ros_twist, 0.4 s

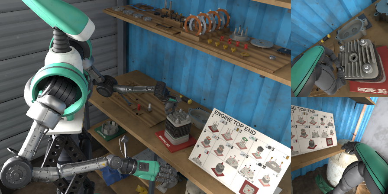R 383 -293 165, 51 29 -81, 84 -38 39, 96, tips 15 -21 118, 21 115 119, 4 116 120, -12 116 116, -28 111 97. L 515 131 168, 0 2 -100, -70 -72 -1, 1, tips 18 -35 106, 18 -58 109, 7 -44 66, -9 -40 58, -21 -40 53. Base. Camera 184 -1098 1038, 13 84 -52, 99 -12 5

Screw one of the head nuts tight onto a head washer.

right_twist: {linear: {x: 0.000, y: 0.000, z: 0.000}, angular: {x: 0.00, y: 0.00, z: 0.00}}
right_gripper: {position: 0.096}
right_thumb: {thumb_x: 0.000, thumb_y: 0.000, thumb_z: 0.000}
right_index: {index_x: 0.000, index_y: 0.000, index_z: 0.000}
right_middle: {middle_x: 0.000, middle_y: 0.000, middle_z: 0.000}
right_ring: {ring_x: 0.000, ring_y: 0.000, ring_z: 0.000}
right_little: {little_x: 0.000, little_y: 0.000, little_z: 0.000}
left_twist: {linear: {x: 0.003, y: 0.004, z: 0.000}, angular: {x: -0.01, y: 0.01, z: -0.67}}
left_gripper: {position: 0.000}
left_thumb: {thumb_x: 0.000, thumb_y: 0.000, thumb_z: 0.000}
left_index: {index_x: 0.000, index_y: 0.000, index_z: 0.000}
left_middle: {middle_x: 0.000, middle_y: -0.003, middle_z: -0.004}
left_ring: {ring_x: -0.002, ring_y: -0.002, ring_z: -0.001}
left_little: {little_x: -0.001, little_y: -0.002, little_z: -0.005}
cmd_vel: {linear: {x: 0.000, y: 0.000}, angular: {z: 0.000}}
